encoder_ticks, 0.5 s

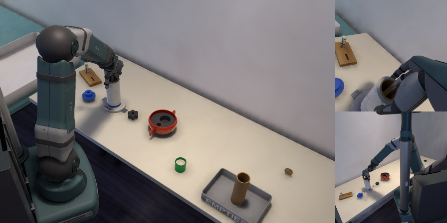R joints -52 13 120 9 16, 360 426 137, -11 14 -98, 78 63 0, 43, tips 15 7 124, 14 87 125, 6 43 69. Torso joints 608. Base. Camera 29 -733 1050, 34 66 -67, 91 -42 4
1454,2197,3412,2147,2235,43,15,7,124,14,87,125,6,43,69,608,0,0,2048

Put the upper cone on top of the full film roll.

1447,2142,3363,2254,2192,48,15,4,124,15,90,125,6,43,74,608,0,0,2048
